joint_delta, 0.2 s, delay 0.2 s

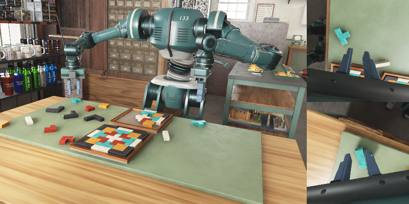R joints 9 72 -21 109 -110 85 -9, 365 -413 57, 0 1 -100, -55 84 0, 30. L joints 60 51 -60 110 -106 102 -38, 433 239 144, 0 1 -100, 100 0 0, 24. Torso joints 439. Base. Camera 1379 411 403, -89 -34 -29, -37 93 5

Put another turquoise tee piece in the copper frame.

R501490492496487496505500 B500500500
